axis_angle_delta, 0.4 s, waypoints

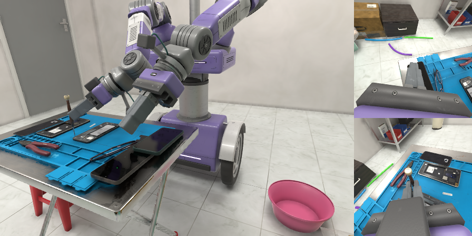R 664 -97 83, 47 -70 -54, -83 -56 0, 8. L 753 169 121, 70 -31 -64, -40 -92 0, 0. Camera 1045 421 272, -84 -42 -35, -44 90 -4

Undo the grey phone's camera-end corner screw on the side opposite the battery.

right position: 0.1 -0.1 -0.2; rotation: 0.77 0.64 0.01 1.1; gripper: 0.0
left position: 0.0 0.0 0.0; gripper: 0.0
